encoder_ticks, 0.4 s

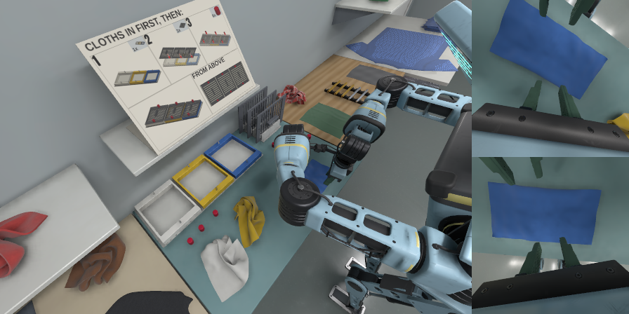R joints 110 12 -99 111 72 -82 84, 401 20 67, 18 4 -98, 30 -95 1, 37. L joints 111 18 -98 79 100 -84 -103, 517 71 68, -19 -4 -98, -30 95 2, 34. Torso joints 429. Base. Camera 282 596 821, 50 -42 -76, -71 -69 -9
3303,2187,923,3316,2871,1117,3001,37,3315,2256,931,2942,3184,1089,874,34,429,0,0,2048

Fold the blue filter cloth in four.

3272,2131,917,3273,2824,1086,3180,40,3293,2209,929,2910,3180,1068,729,38,430,0,0,2048
